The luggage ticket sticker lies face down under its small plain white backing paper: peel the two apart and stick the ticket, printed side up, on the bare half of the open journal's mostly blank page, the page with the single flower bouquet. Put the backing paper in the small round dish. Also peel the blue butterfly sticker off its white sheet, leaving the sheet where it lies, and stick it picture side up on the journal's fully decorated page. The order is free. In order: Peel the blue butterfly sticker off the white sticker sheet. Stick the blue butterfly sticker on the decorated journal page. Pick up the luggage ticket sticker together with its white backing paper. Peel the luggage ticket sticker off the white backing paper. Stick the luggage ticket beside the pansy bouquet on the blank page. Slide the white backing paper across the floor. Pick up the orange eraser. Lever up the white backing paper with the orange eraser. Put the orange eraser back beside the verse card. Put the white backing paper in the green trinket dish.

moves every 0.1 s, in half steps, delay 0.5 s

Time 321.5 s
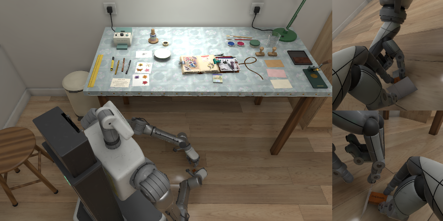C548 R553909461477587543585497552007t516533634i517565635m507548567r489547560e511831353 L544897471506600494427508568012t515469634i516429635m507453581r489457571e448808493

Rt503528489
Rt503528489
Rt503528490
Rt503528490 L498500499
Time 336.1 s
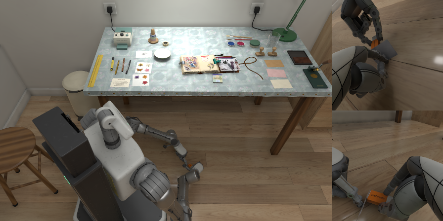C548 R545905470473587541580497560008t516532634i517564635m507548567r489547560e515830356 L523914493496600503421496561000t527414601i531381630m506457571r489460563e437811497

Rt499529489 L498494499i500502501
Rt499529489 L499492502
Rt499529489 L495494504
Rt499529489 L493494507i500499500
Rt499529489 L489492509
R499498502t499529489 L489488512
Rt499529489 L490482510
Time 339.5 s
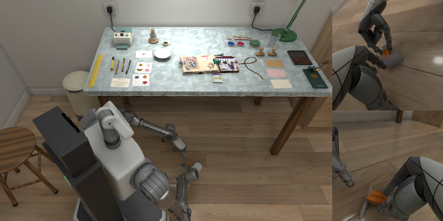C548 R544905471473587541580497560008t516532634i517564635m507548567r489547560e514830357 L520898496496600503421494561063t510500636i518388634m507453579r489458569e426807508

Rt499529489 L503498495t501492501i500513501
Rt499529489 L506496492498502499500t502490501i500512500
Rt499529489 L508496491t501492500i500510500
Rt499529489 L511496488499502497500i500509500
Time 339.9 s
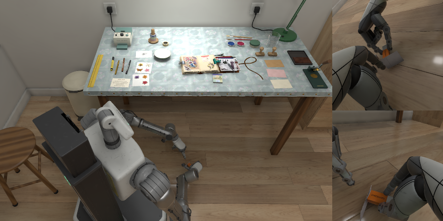C548 R544905471473587541580497560008t516532634i517564635m507548567r489547560e514830357 L520898496496600503421494561073t509510633i516388634m507453580r489456571e426807508

Rt499529489 L512496486499502497500t501497499i500510500
Rt499529489 L512496486498502496500t501494500i500511500
Rt499529489 L515496486t502491500i500511500
Rt499529489 L514496483498502499500t502490500i500511500
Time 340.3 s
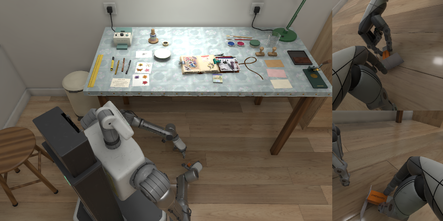C548 R544905471473587541580497560008t516532634i517564635m507548567r489547560e514830357 L521898495496600503421495562056t510500636i516404636m507453580r489456571e427807508

Rt498529489 L515496481497504498500t502491500i500511500
Rt498529489 L514496483t502491500i500506500
Rt498529489 L516496484498502496500t502491500i500506500
Rt498529489 L517496482498502496500t502491500i500504500
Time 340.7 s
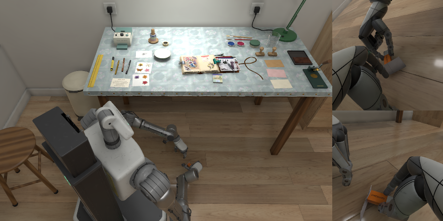C548 R544905471473587541580497560008t516532634i517564635m507548567r489547560e514830357 L523898492498600502422497563044t511495634i516417636m507453580r489456571e429807507

Rt498529489 L517496482498504496500t502491500
Rt498529489 L517496482t502490500
R500500500t498529489 L516498484499502497500t500498500i500504499
R500502500t498529489 L514498483498502496500t500490497i501512496m500500498r500500498
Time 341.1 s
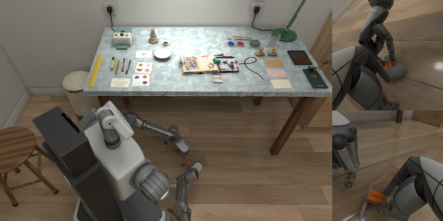C548 R544905471473587541580497560008t516532634i517564635m507548567r489547560e514830357 L526897488499600500423499564027t513483634i517427636m507453580r489456571e431807505

R499504502t498529489 L514498483t500499500i499500500m500500501r500500501
R499506502t498529489 L513498485498502499500t500499500i499497500m500500501r500500501
R499506502t498529489 L512500486498502499500t500495499i500502499m500500499r500500499
R499504502t498529489 L511498488498502496500t500501501i500497501m500499500r500501500
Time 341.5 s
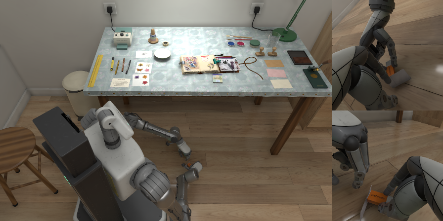C548 R544905471473587541580497560008t516532634i517564635m507548567r489547560e514830357 L530897485501600499425502566014t515472634i517431636m507453580r489456571e434808503

R499504502t498529489 L511498488498502496500t500500501i500498501m500500501r500501500
R500506500t498529489 L508500491t500495499i500503499m500500499r500500499
R498506499t498529489 L508500491500502500500t500499500i499498500m500501500r500499500
R498504499t498529489 L506498492
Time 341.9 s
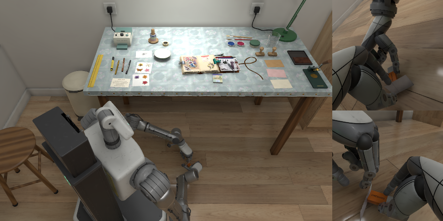C548 R544906471473587541580497560008t516532634i517564635m507548567r489547560e514830358 L533897482503600497426504567010t515470634i517434635m507453580r489456572e437808501

R500504500t498529489 L504498493498502499500m500500501
Rt498529489 L502498497r500500501
R500500500t498529489 L501498498
Rt498529489 Li500499500
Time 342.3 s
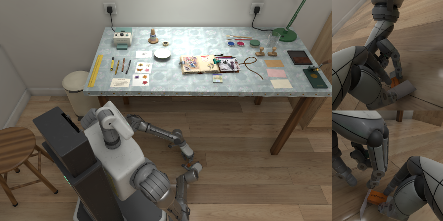C548 R544907472473587541580497560008t516532634i517564635m507548567r489547560e513831359 L535898479504600496426506568005t516466634i517436634m507453579r489457570e439809500

Rt498529489
Rt498529489
Rt498529489
Rt498529489 L500500500
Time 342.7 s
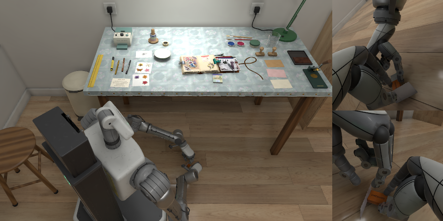C548 R544908472473587541580497560008t516532634i517564635m507548567r489547560e512831360 L536897478505600495427507568009t516467634i516432635m507453580r489456571e440809499

Rt498529489 L501502498
Rt498529489 L502506497
Rt498529489 L501512498
Rt498529489 L498516499
Rt498529489 L498516499
Rt498529489 L500516500
Rt498529489 L500516500
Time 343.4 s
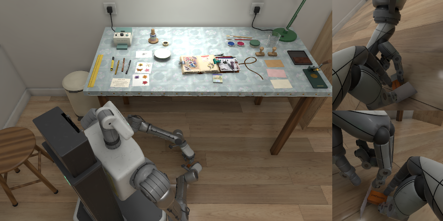C548 R543909471473587541580497560008t516532634i517564635m507548567r489547560e512831360 L536898478505600495427507568009t516467634i517432635m507453580r489456571e441809498

Rt498529489 L500514500
Rt498529489 L498510499
Rt498529489 L500506500
Rt498529489 L500502500
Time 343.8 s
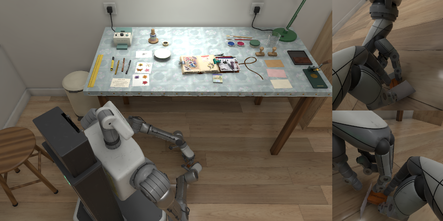C548 R543909472473587541580497560008t516532634i517564635m507548567r489547560e512831360 L536901478505600495427507568009t516467634i517432635m507453580r489456571e442809496

Rt498529489
Rt498529489
Rt498529489
Rt498529489 Lt500499500i500501500
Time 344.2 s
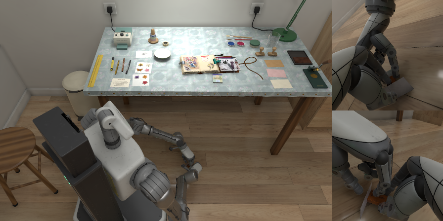C548 R543909472473587541580497560008t516532634i517564635m507548567r489547560e512831360 L536905478505600495427507568009t516467634i517432635m507453580r489456571e444810494

Rt498529489 L498500499t501495500i500504500
Rt498529489 L498502499
Rt498529489 Li500504500
Rt498529489 Lt501496500i501504500
Rt498529489 L500498500i501504500
Rt498529489 Lt501497500i501504500
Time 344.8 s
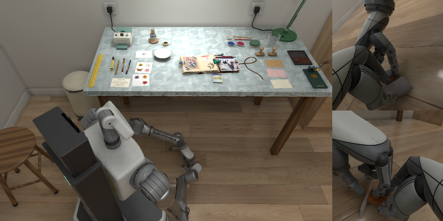C548 R543909472473587541580497560008t516532634i517564635m507548567r489547560e512831360 L536905478505600495427507568009t516467634i517432635m507453580r489456571e444810493

Rt498529489 Lt500496500i500504500
Rt498529489 Li500504500
Rt498529489 Lt500496500i500505500
Rt498529489 Lt500496500
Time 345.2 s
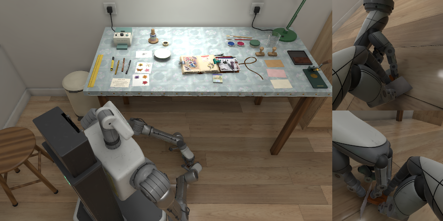C548 R543909472473587541580497560008t516532634i517564635m507548567r489547560e512831360 L536906478505600495427507568000t517461634i517437635m507453580r489456571e444810493

Rt498529489 Lt500496499i501505498
Rt498529489 Lt501489496i502512495m500500497r500500497
Rt498529489 Lt502481492i504519491
Rt498529489 Lt502480491i504519491m500500496r500500497
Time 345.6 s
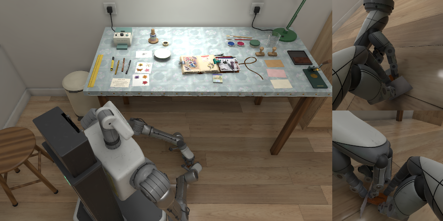C548 R543909472473587541580497560008t516532634i517564635m507548567r489547560e512831360 L536906478505600495427507568000t517458634i518442636m507453580r489456571e445810493

Rt498529489 Lt502480492i504520491m500500497r500500497
R504498498t498529489 L500494500t502481492m500500497r500500497
R507498493t498529489 L497490501t502481492m500500497r500500497
R511496488t498529489 L496482502t502481492m500500497r500499497
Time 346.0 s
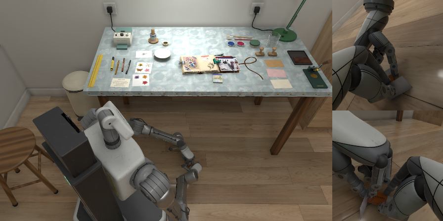C548 R543909472473587541580497560008t516532634i517564635m507548567r489547560e512831360 L536906478505600495427507568000t518456634i518444635m507453579r489456570e445810493

R512494486t498529489 L494478505t502481492m500500497r500499497
R513488487t498529489 L493470507t502481492m500500497r500499497
R513482487t498529489 L490464508t502481492m500500497r500499497
R513476487t498529489 L488456511t502481492m500500497
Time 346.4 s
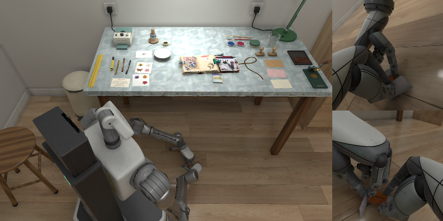C548 R544909471473587541580497560008t516532634i517564635m507548567r489547560e512831360 L536905478505600495427507568000t518455634i518444635m507453575r489456566e444810493

R512474486t498529489 L487454513t502481492m500499498r500499498e473484537
R512470486t498529489 L487452513t502481492m500499498r500499499
R511470488t497529489 L487452513t502481492
R511474491t497529489 L489458512t502481492
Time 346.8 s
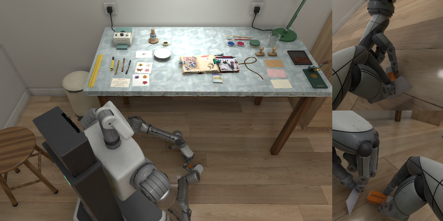C548 R546907469473587541580497560008t516532634i517564635m507548567r489547560e514830357 L535900479505600496427506568000t518455634i518444635m507453571r489455562e441810497

R507480493t497529489e523488487 L492468509t502481492
R506488495t497529489 L495482504t502481492
Rt497529489 Lt502481492
Rt497529489 Lt502481492
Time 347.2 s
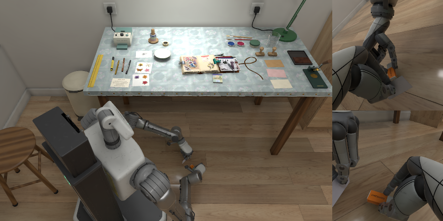C548 R549902466473587541580497560008t516532634i517564635m507548567r489547560e518829352 L532891482505600496427506568000t518455634i518444635m507452568r489454560e435807504

Rt497529489 L500498500t502481492
R501494498t497529489 Lt502481492
R504470493501496498500t497529489 Lt502481492
R512442486501490498500t497529489 Lt502481492
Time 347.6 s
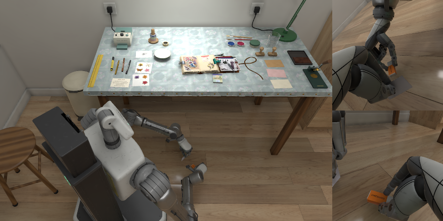C548 R551899465473587541580497560008t516532634i517564635m507548567r489547560e522827349 L531886483505600496427507568000t518455634i518444635m507452568r489454560e431805508

R516416480501486496500t497529489 Lt502481492
R519402476501486496500t497529489 Lt502481492
R522388474501484496500t497529489 Lt502481492
R525378471501480496500t497529489e603408451 Lt502480492
R526372469501478496500t497529489e604394454 Lt502480492
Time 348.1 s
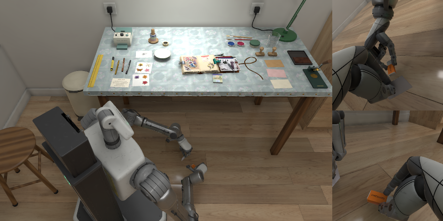C548 R551897464473587541579496561008t516532634i517564635m507548567r489547560e524826347 L531886483505600495427507568000t518455634i518444635m507452568r489454560e432805508

R526370469501480496500t497529489e596388459 Lt502481492
R521366473501480496500t497529489e587382465 Lt502481492
R516362477501478496500t497529489e581374473 Lt502481492
R511358483502476497500t497529489e573368482 Lt502481492
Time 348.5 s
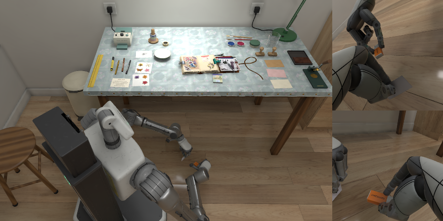C548 R555878459472588539573493568008t516532634i517564635m507548567r489547560e539815337 L531886483505600495427507568000t518455634i518444635m507452568r489454560e432805508

R507356490503476495500t497529489e564364488 Lt502481492
R501350496503476495500t497529489e555360494 Lt502481492
R497346501503476495500t497529489e546356500 Lt502481492
R492344504503476495500t497529489e537352503 Lt502481492
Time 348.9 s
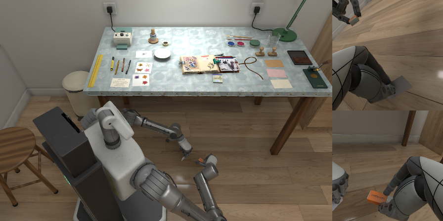C548 R560852453471589535563490577008t516532634i517564635m507548567r489547560e557794329 L531886483505600495427506568000t518455634i518444635m507452568r489454560e431805508

R491344506505476496500t497529489 Lt502481492
R492344504505474496500t497529489 Lt502481492
R492344504503474495500t497529489 Lt502481492
R491342506503476495500t497529489 Lt502481492
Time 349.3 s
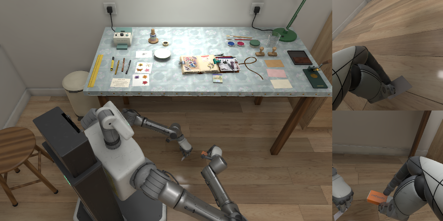C548 R561823450469590532549486586008t516532634i517564635m507548567r489547560e570767325 L531886483505600495427506568000t518455634i518444635m507452568r489454560e431805508

R491342506503476495500t497529489 Lt502481492
R488344507503476495500t497529489 Lt502481492
R483346510503476495500t497529489 Lt502481492
R474350514502478497500t497529488 Lt502481492
